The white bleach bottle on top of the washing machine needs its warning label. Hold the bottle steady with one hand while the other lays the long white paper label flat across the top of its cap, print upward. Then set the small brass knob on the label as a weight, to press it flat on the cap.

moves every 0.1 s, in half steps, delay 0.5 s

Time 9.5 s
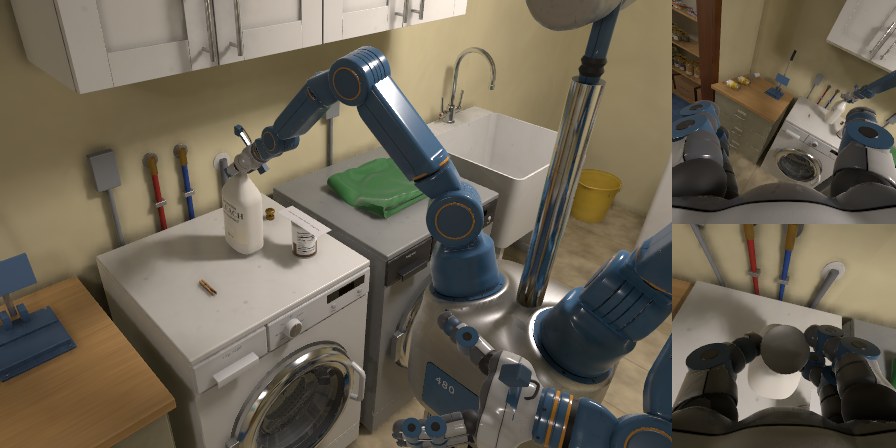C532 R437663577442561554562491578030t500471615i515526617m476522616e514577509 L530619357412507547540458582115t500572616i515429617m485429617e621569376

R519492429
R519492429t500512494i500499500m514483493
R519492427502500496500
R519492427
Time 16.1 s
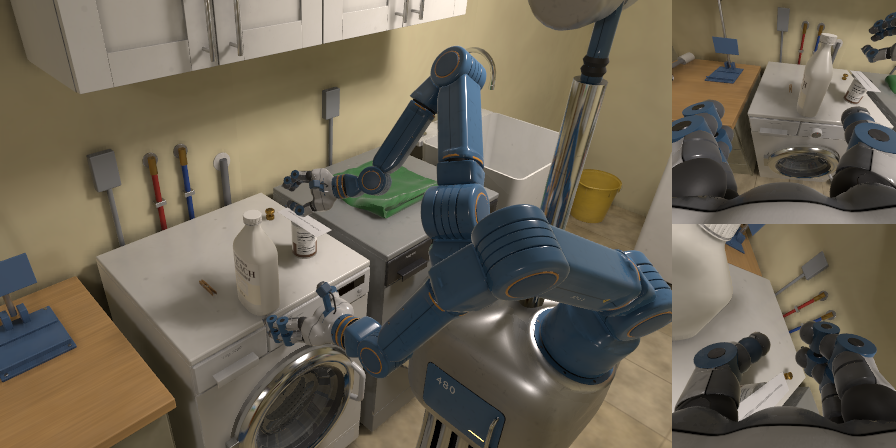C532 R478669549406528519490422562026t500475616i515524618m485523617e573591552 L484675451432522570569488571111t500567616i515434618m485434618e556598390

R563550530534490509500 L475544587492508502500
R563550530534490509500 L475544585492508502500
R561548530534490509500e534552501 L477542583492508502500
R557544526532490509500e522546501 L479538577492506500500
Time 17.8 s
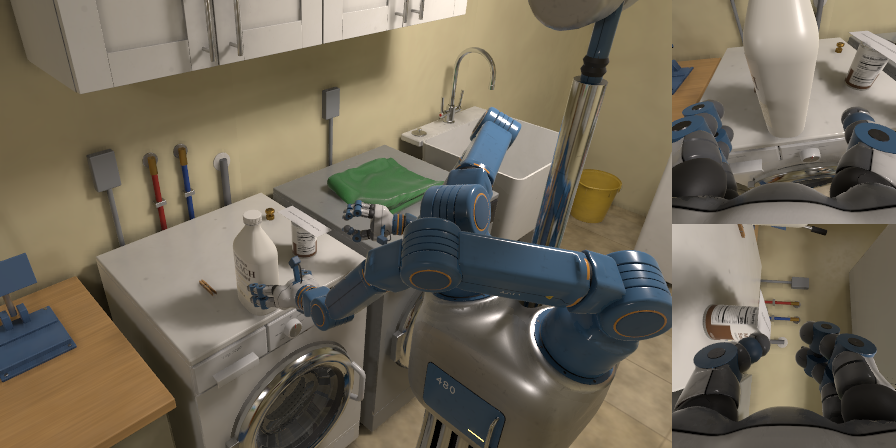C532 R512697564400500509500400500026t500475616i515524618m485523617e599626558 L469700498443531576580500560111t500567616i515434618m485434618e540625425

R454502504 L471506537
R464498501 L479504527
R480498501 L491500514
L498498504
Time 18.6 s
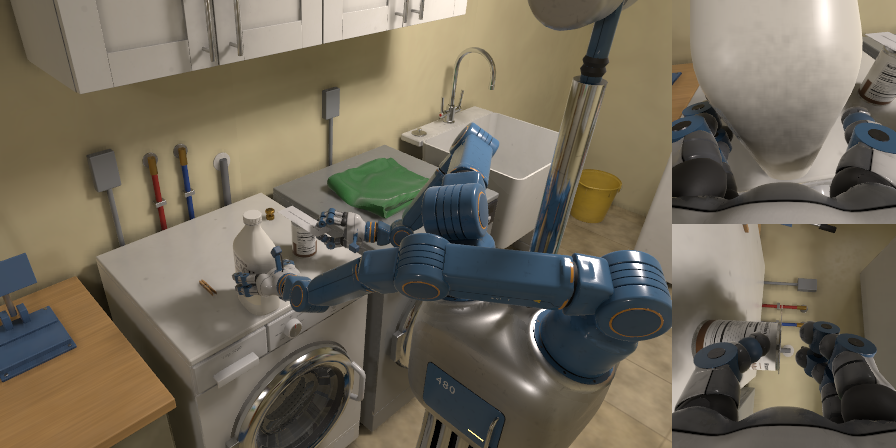C532 R493704566400500509500400500026t500475616i515524618m485523617e589639563 L457704514443531576580500560111t500567616i515434618m485434618e541641438

Rt500505500i500494500m500495500 Lt500489500i500511500m500511500
Rt500505500i500494500m500495500 L500500500t500489499i500510499m500510499
Rt500505500i500494500m500495500 Lt500489500i500511500m500511500
Rt500505500i500493502m500495500 Lt500488500i500502500m500511500
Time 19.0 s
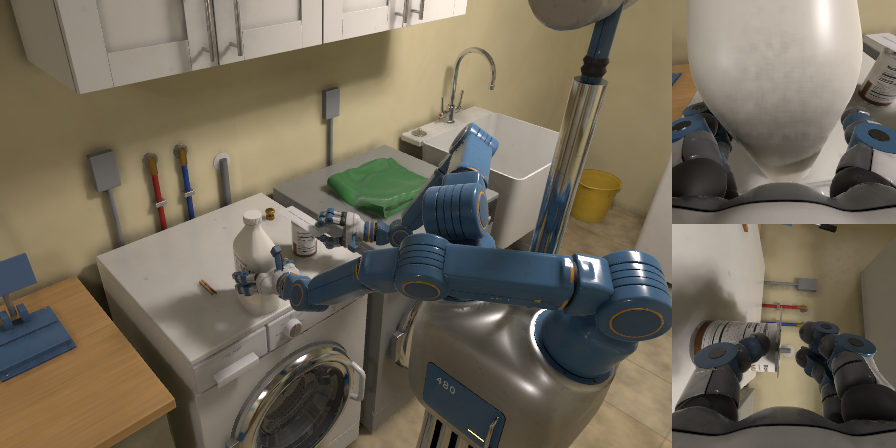C532 R493704566400500509500400500023t500477616i515522618m485522617e589639564 L457704514443531576580500560106t500565616i515437618m485437618e541641439

Rt500505500i500492502m500493503 Lt500499500m500500501
R500500500500500502500t500505500i500492500m500493502 Lt500497500i500503500m500501500
Rt500505500i500492498m500492500 Lt500495500i500506500m500504500
R500498500t500506500m500492498 Lt500494500i500507500m500506500
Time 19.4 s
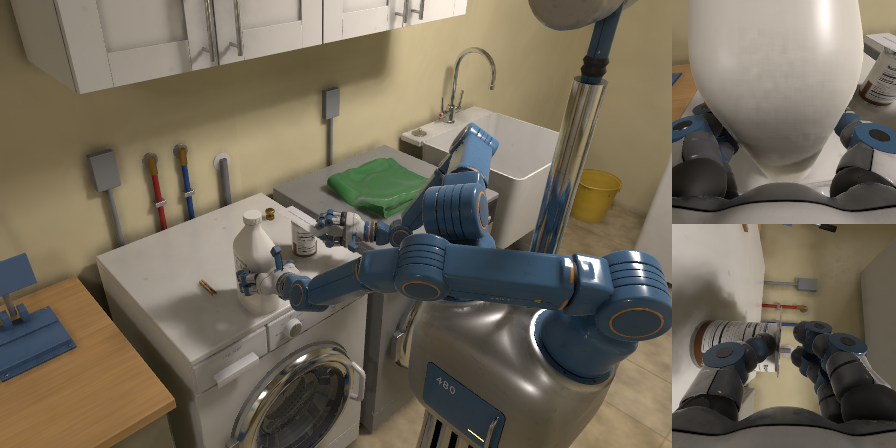C532 R493704566400500509500400500013t500482616i515517618m485518618e589639564 L457704514443531576580500560084t500553616i515447618m485447618e541641439

R500484500t500502499i500498500m500496499 Lt500493500i500507500
R500464500t500504497i500497499m500495498 Lm500506500
R502444500t500505495i500494497m500495497
R502434500i500493497m500495498e504436492
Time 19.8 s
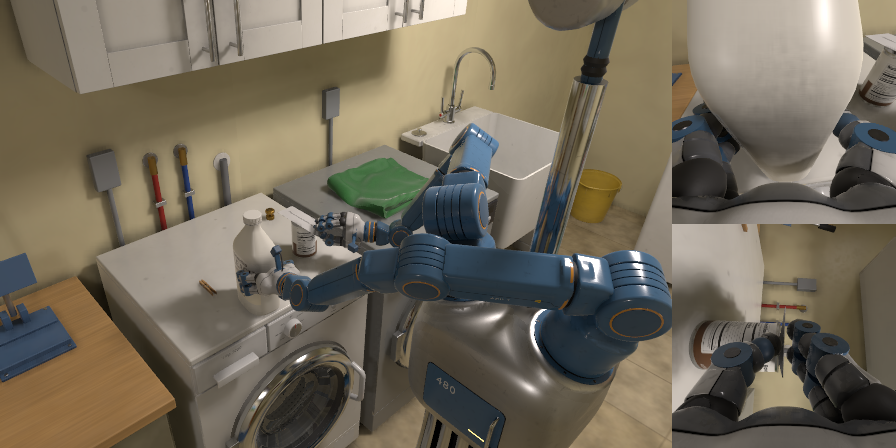C532 R493704566400500509500400500000t500488616i515509620m485512621e589639563 L457704514443531576580500560081t500552616i515447617m485448618e541641439

R500442500t500506496e502444492
R500460500e500460494
R500480502
R500494500
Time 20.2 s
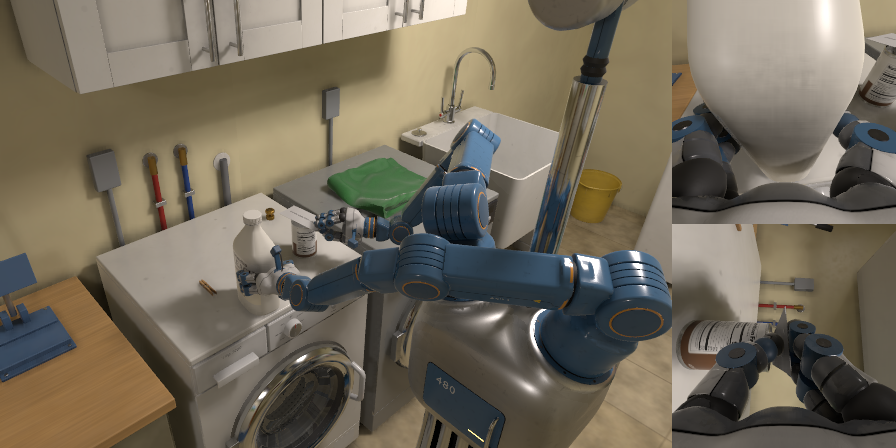C532 R493697566400500509500400500000t500489616i515508620m485508620e590633563 L457704514443531576580500560081t500551616i515447617m485449618e541641439

hold
hold
R496484488500496500500
R489464476500490500500
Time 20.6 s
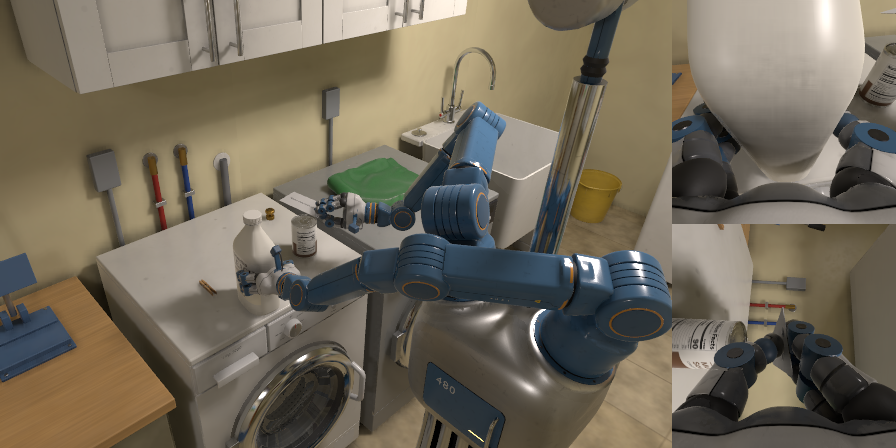C532 R493688566400500509500400500000t500489615i515507619m485508620e590624562 L457704514443531576580500560081t500551616i515447617m485449618e541641439

R482440461500482500500
R476424449500478500500
R474416443500476500500
R472414441500474500500
R471416437500474500500e461416468
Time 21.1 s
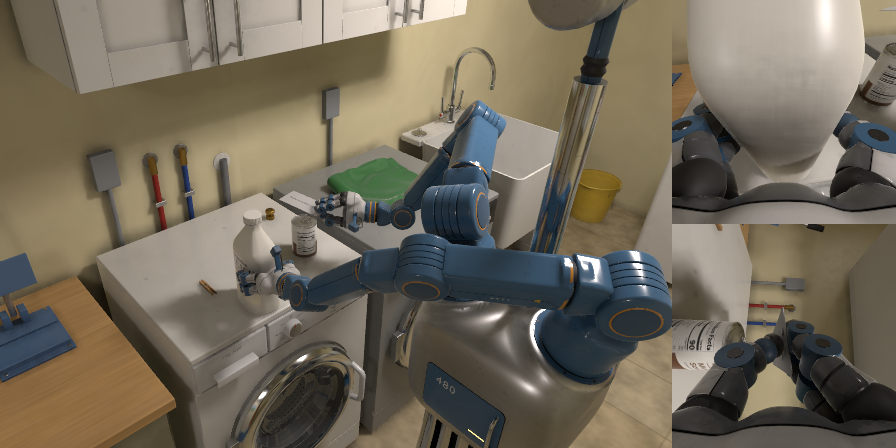C532 R493687565400500508500400500000t500489615i515507619m485508620e590623561 L457704514443531576580500560081t500551616i515447617m485449618e541641439

R467424431500472502500
R463442419500472502500
R458460412500472502500
R456478406500472500500
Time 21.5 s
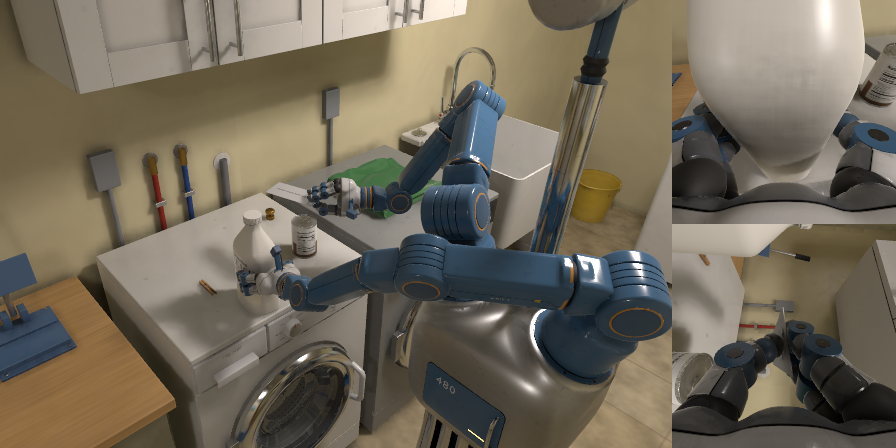C532 R488672555400500493500400500000t500489615i515507619m485508620e586608558 L457704514443531576580500560081t500551616i515447617m485449618e541641439

R456496408500474500500e448506510
R467516427500480500500
R478532451500488500500
R491536476500494500500
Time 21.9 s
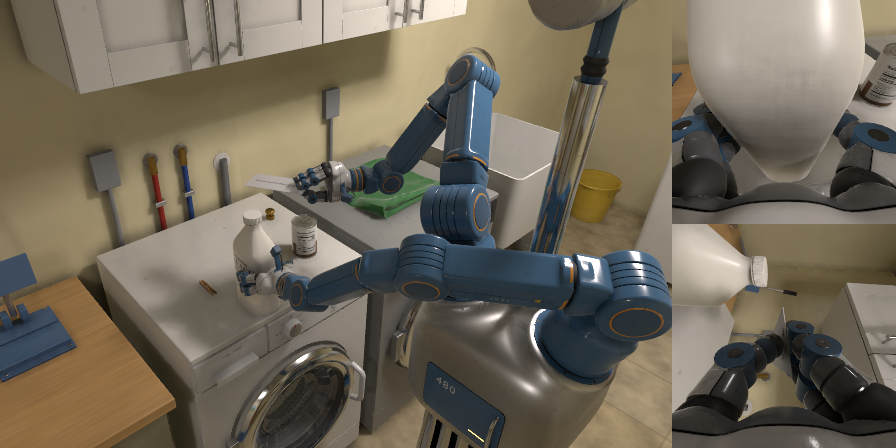C532 R481656540404500473500400500000t500489615i515507619m485508620e578593552 L457704514443531576580500560081t500551616i515447617m485449618e541641439

R498534492
R500530500
R500526502
R502514502
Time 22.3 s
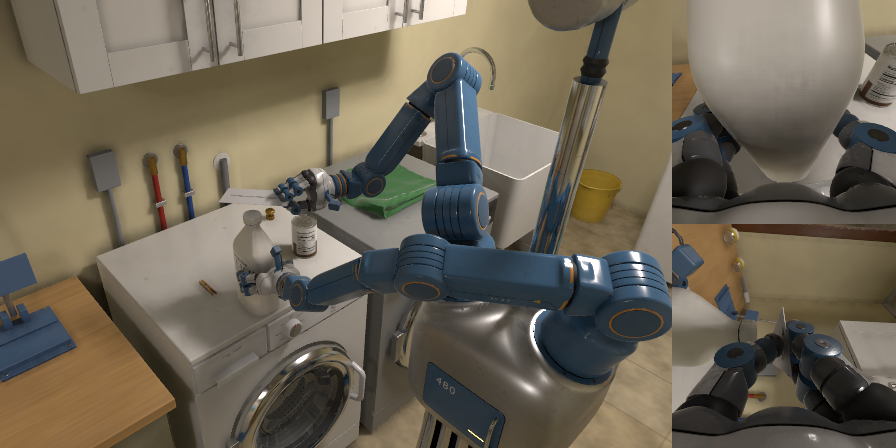C532 R472655521410500456500400500000t500489615i515507619m485508620e568594554 L457704514443531576580499560081t500551616i515447617m485449618e541641439

R502504500
hold
hold
R496500500
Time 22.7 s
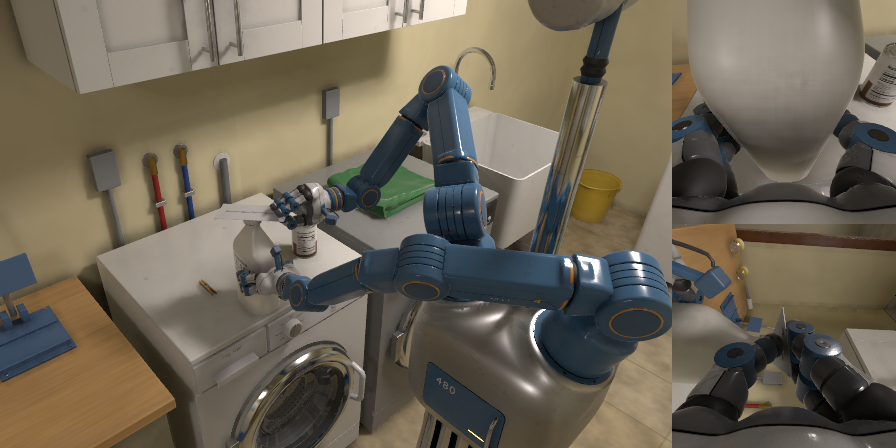C532 R470663518412500453500400500000t500489615i515507619m485508620e565604560 L457704514443531576580499560081t500551616i515447617m485449618e541641439

R494498498t500504498i500496498m500497499
Rt500501499i500499499m500499499
Rt500499500i500501500m500501500
R500500500t500499500i500501497m500500497
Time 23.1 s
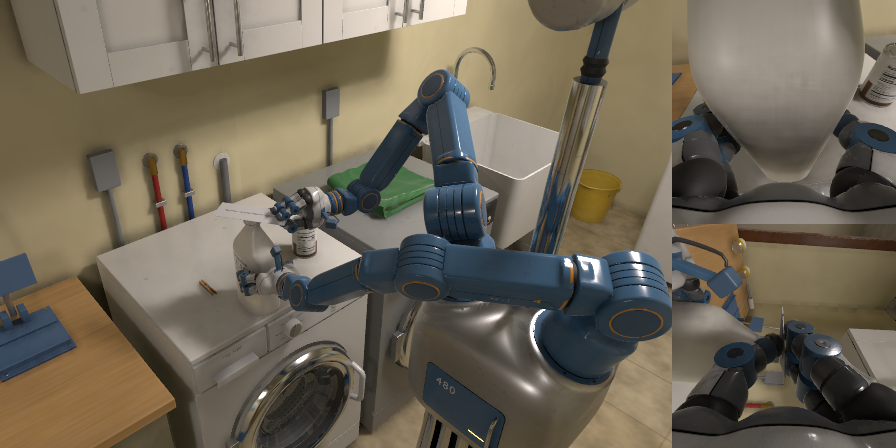C532 R471664518411500453500400500000t500489615i515507619m485508620e565604560 L457704514443531576580499560081t500551616i515447617m485449618e541641439

Rt500498499i500504497m500502496
Rt500498499i500504497m500504497
Rt500494500i500506498m500510500
Rt500492500i500510500m500513500
